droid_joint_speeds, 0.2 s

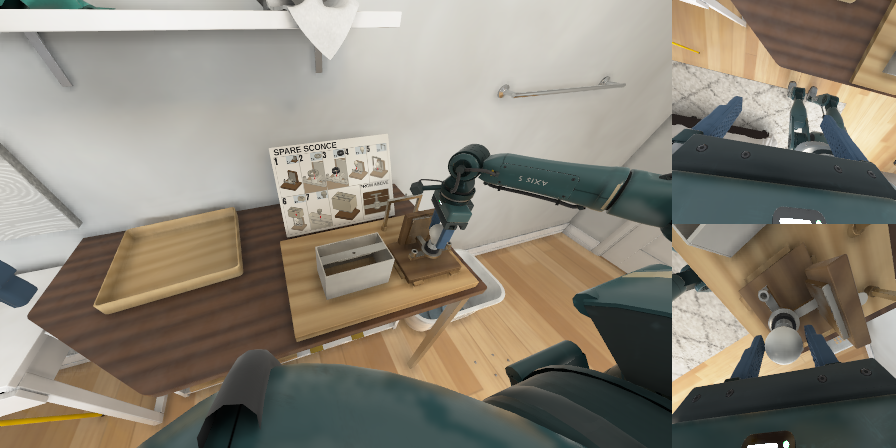R joints 83 75 -92 102 -94 82 137, 422 -409 149, 0 0 -100, 94 -35 0, 56. L joints 114 72 -79 125 -63 112 -121, 311 293 379, 0 0 -100, 0 -100 0, 110. Torso joints 459. Base. Camera 108 -25 573, 70 -23 -68, -31 -95 0

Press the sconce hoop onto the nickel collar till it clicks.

[0.08, 0.03, 0.06, 0.03, 0.04, 0.13, 0.00, 0.49, 0.00, 0.01, 0.00, 0.00, 0.00, 0.00, 0.00, 0.00, 0.000, 0.000, 0.000, 0.00]
